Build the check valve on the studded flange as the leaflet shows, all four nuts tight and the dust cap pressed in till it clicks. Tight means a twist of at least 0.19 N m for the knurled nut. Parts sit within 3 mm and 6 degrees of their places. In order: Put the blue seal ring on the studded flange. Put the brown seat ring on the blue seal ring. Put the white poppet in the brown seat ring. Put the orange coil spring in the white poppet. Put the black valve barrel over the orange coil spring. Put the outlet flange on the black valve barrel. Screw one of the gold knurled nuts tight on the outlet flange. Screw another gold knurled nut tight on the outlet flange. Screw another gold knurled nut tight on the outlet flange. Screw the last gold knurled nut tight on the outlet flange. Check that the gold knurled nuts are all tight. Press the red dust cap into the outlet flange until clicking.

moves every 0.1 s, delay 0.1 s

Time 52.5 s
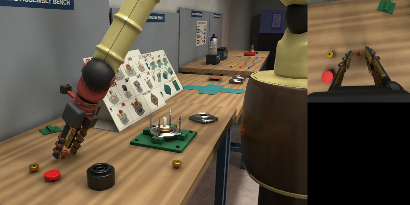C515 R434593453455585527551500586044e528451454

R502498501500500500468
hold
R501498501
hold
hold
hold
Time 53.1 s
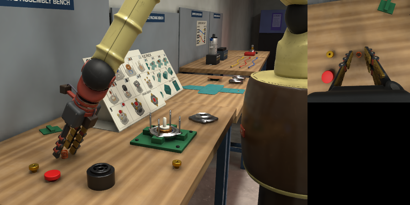C515 R434593453455585527551500586034e528451454

hold
hold
hold
hold
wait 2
R505487502
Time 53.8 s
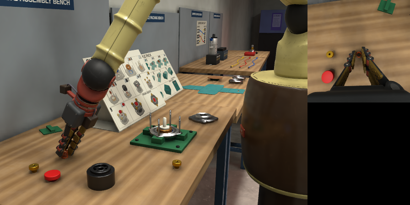C515 R434593453455585527551500586019e528451454

R510476505499501501500
R521466510
R533465516500501500500
R543466521
R549470524501502499500
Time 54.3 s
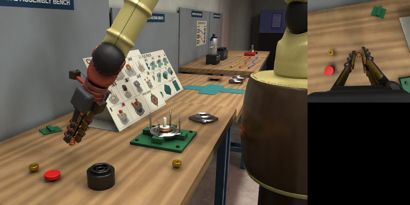C515 R446578458454584527552501586019e540435459

R553474526
R554478526
R556482527500502499500
R557484527
R557487528501502499500
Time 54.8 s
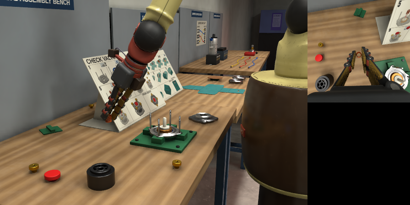C515 R474567472455585528554501584019e561420467

R558489528501502499500
R558493528
R557496528501502499500
R553500526
R544505522500502499500
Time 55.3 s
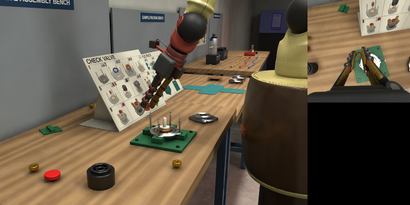C515 R501564484455584530556500583019e583414475

R527512513
R511517505
R501512501
R500504501
hold
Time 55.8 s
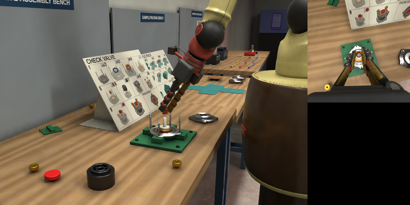C515 R510570488457585530557500582019e585418476

hold
R502498501
hold
hold
hold
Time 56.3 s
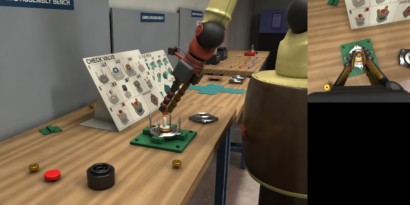C515 R510570489457585530557500582019e586418476

R500505500
R500511499
R501514500
R501512500
R502512501
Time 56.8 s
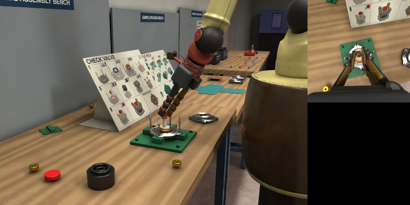C515 R510575488457585530557500582019e583422476

R502511501
R502511501
R501510501
R501506501
hold
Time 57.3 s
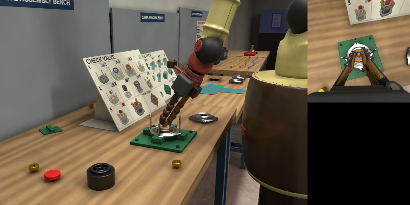C515 R510581488457585530557500582020e582427475

hold
R502501501500500499511
hold
hold
hold
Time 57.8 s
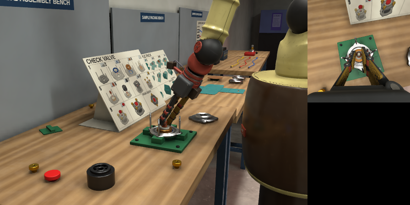C515 R510581488457585530557499582020e581427475

R501500501
hold
hold
hold
hold
hold
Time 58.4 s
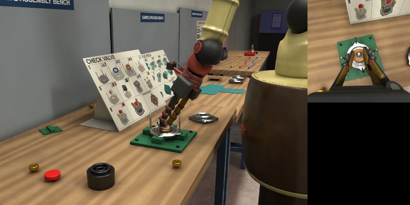C515 R510582488457585530557499582031e581427475

R501486501
R501473501
R500462500500499500500
R499460497502498501500
R489469479508497506500
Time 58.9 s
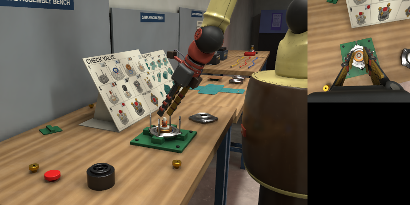C515 R509569488456585530555499583031e586417476

R478484460513497511500
R471495446514496513500
R469499442512495512529
R469500441508494509500
R471502443503493506540
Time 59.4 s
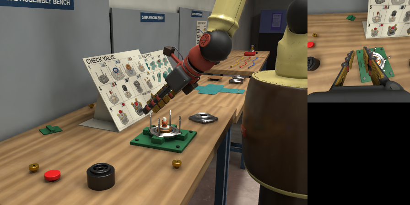C515 R495565462439567543550491586031e578426458

R471503444499492503540
R471504444495491499540
R471506443492491492540
R472508445489492485540
R476509452488494481540
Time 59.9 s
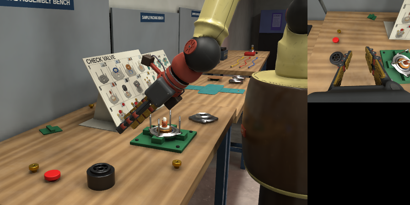C515 R480569432441575529538494592056e568430446

R480509461488495480536
R485509468489495482500
R488509474490495485500
R492512482493495489500
R495513489495496493500
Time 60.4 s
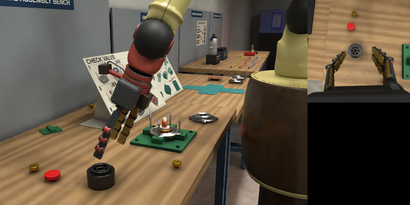C515 R471577416465593512529499596092e551428442

R498510495497497496500
hold
hold
hold
hold
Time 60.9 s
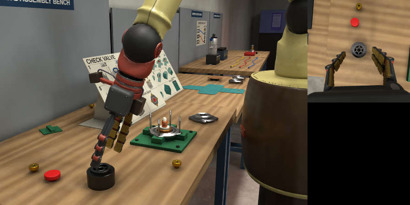C515 R471578415467594509527500596092e548429441

R499504501
R497510502
R496514503
R496513503
R497512503
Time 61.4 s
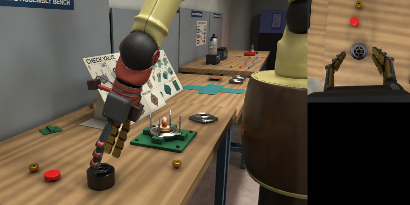C515 R468585415467594509527500596092e545433440

R497512503
R497512503
R496510502
R499506502
hold
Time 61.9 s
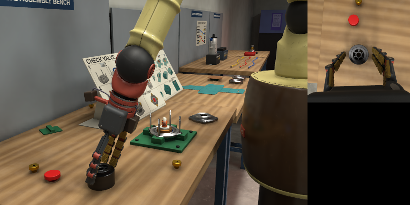C515 R467591416467594509528500596092e542439440

hold
R502498501500500500468
hold
hold
hold
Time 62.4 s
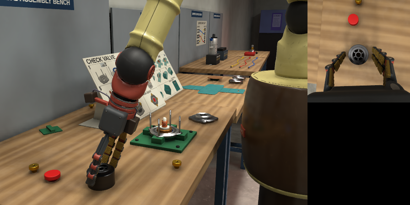C515 R467591416467594509528500596092e542439440

hold
hold
hold
hold
hold
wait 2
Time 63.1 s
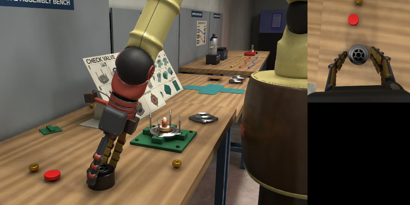C515 R467591416467594509528500596074e542439440

hold
R501498501
hold
hold
R501498501500500500490
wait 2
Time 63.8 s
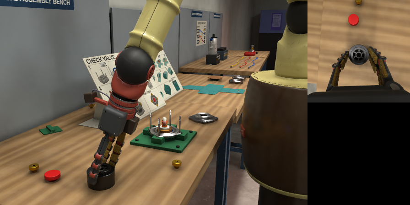C515 R467590416467594509527500596068e542439440

hold
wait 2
R503488503499503501500
R505477508498507501500
R510466517498510500500
R518462528499512499500
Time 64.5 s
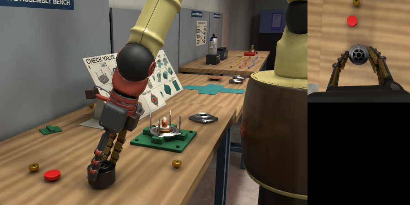C515 R469584419468594510536502593067e545433443

R524464538500512499500
R527467546500513498500
R529473549500514497500
R529476550501515498500
R530480551501516498500
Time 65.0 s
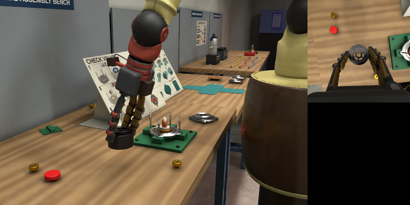C515 R482569442474595516557502582067e556417455

R531481552501518499500
R531484553501518499500
R532486554502518499500
R532489554502517499500
R532492553503516500500
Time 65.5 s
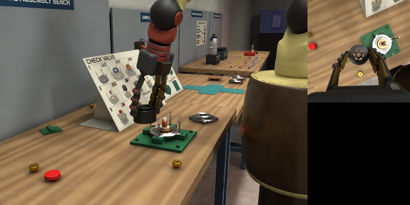C515 R496563466481595524577500563067e567409468

R532496553503515500500
R529501549503515500500
R520511534502514501500
R511521518501512502500
R504524506
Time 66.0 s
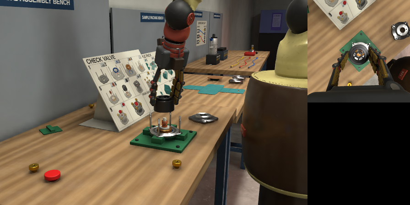C515 R509566488487594530591500541067e569410475

R502520502500502501500
R501510501
hold
hold
hold
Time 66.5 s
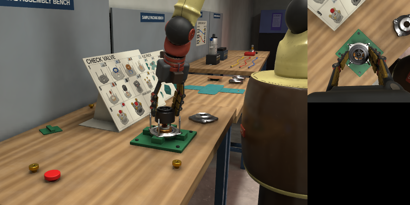C515 R509573489487594531593501538067e566414475

hold
hold
hold
R501503500
R501508500
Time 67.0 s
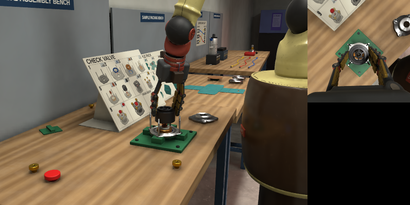C515 R509573489487594531593501538067e565415474

R501511500
R499508500500500500500
R501507500
R501505500
R502505501
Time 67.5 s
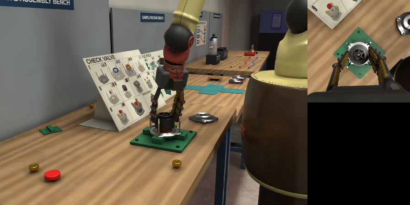C515 R509580488487594531593500538067e562420474

R502505501
hold
R501499500
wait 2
R501500501500500500512
hold
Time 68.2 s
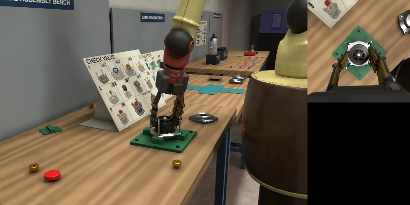C515 R509582488487594531593500538067e561421474

hold
hold
hold
hold
hold
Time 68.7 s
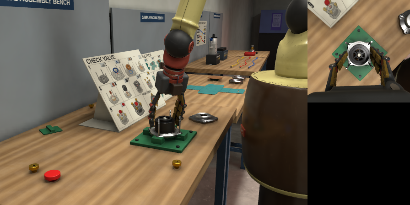C515 R509582488487594531593500538080e561421474

hold
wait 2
R501487501
R501475501
R501463501499504501500
R504461503500509503500
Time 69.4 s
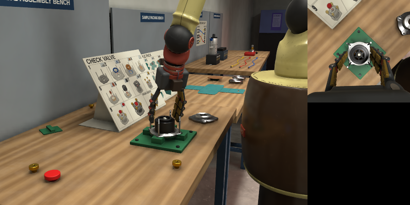C515 R509576488487594531593500537080e565415474

R509470511506513507500
R515484519514515510500
R519494525519514512500
R520497529521513513500
R526499536521516514500
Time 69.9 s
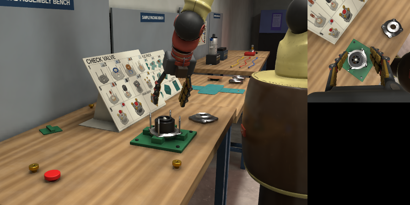C515 R515566497482584552598511517080e576417472

R532501542519519515503
R536505547512523515500
R539508549504525514505e502515515
R539510549494525511500e511504525
R537513545486523509500e518494532
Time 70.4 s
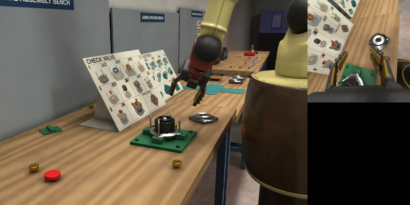C515 R532569519489567573593533483080e579424477

R530512536480519507500e521487532
R525512527477514505500
R519510520475510504500
R515509517476508503500
R512507514479507502500
